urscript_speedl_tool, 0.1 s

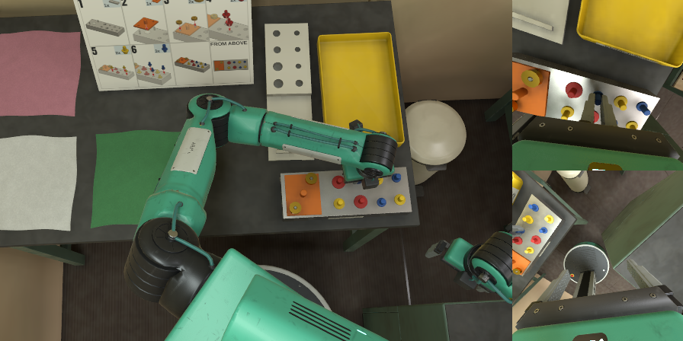R 413 1127 91, 0 100 0, 82 0 -57, 110. L 258 1301 327, 0 100 0, 99 0 16, 12. Base. Camera 2221, 0 97 26, 100 0 0

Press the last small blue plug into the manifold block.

speedl(in_tool([0.000, 0.000, 0.000, 0.00, 0.00, 0.00]), a=5) # right
rq_move(0) # right
speedl(in_tool([0.000, 0.000, 0.014, 0.00, 0.00, 0.00]), a=5) # left
rq_move(255) # left
set_base([0.000, 0.000, 0.00])
